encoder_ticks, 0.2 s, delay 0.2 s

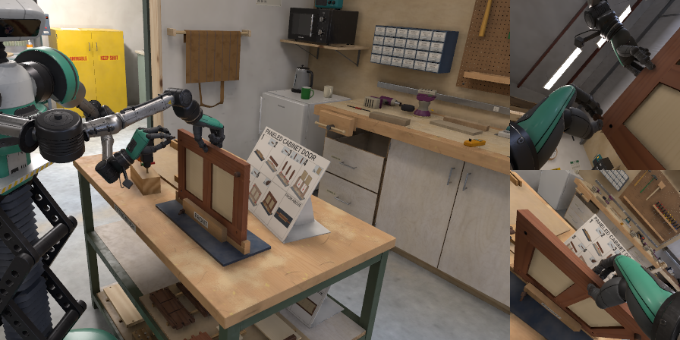R joints 82 3 -74 67 70 -56 7, 549 174 280, 8 9 -99, 56 82 12, 12, tips 21 43 120, 23 72 125, 3 68 123, -10 40 66, -21 39 60. L joints 13 53 -64 123 -92 -102 74, 388 263 273, 71 71 1, -20 21 -96, 8, tips 14 -33 124, 24 -54 125, 6 -57 125, -11 -43 56, -22 -42 51. Torso joints 379. Base. Camera 829 -1026 700, -10 93 -37, 99 13 6
2976,2084,1201,2809,2843,1411,2123,12,21,43,120,23,72,125,3,68,123,-10,40,66,-21,39,60,2198,2649,1322,3445,1004,884,2885,8,14,-33,124,24,-54,125,6,-57,125,-11,-43,56,-22,-42,51,379,0,0,2048

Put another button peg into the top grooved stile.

2977,2084,1200,2810,2842,1410,2124,0,22,71,102,21,50,118,4,51,116,-10,40,66,-21,39,59,2166,2638,1361,3414,1006,898,2943,0,17,-43,121,22,-48,123,6,-54,123,-11,-43,56,-22,-41,51,378,0,0,2048
